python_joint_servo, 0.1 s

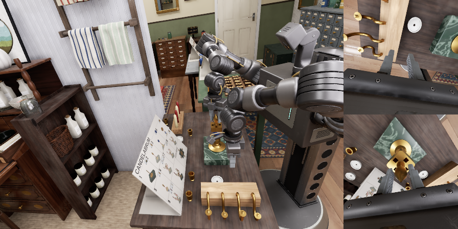R joints 129 12 -103 113 -70 33 155, 428 -71 234, 0 0 -100, -61 79 0, 34. L joints 134 21 -126 117 -56 28 -17, 465 178 187, 0 0 -100, -32 -95 0, 31. Torso joints 581. Base. Camera 728 692 780, -9 -85 -51, -97 19 -15
right.servo_j([2.244, 0.210, -1.793, 1.978, -1.226, 0.573, 2.705])
right.gripper.move(0.034)
left.servo_j([2.335, 0.369, -2.204, 2.047, -0.974, 0.487, -0.297])
left.gripper.move(0.031)
torso.move(0.581)
base.move(0.000, 0.000, 0.000)

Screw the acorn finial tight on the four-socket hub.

right.servo_j([2.244, 0.210, -1.792, 1.977, -1.226, 0.574, 2.710])
right.gripper.move(0.037)
